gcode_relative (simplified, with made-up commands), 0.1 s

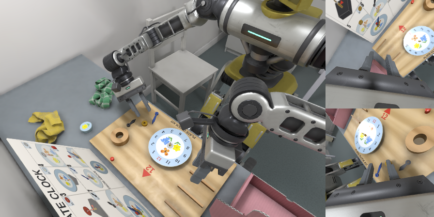R 413 -210 794, -1 65 -76, 82 -44 -38, 36. L 510 113 948, 35 -8 -93, -81 -52 -26, 35. Base. Camera 693 193 1387, -44 -46 -77, -72 70 -1

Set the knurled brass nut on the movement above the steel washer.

T1 G91 G1 X1.0 Y0.6 Z-1.6 A-2.0 B-0.9 C3.1 S36.5
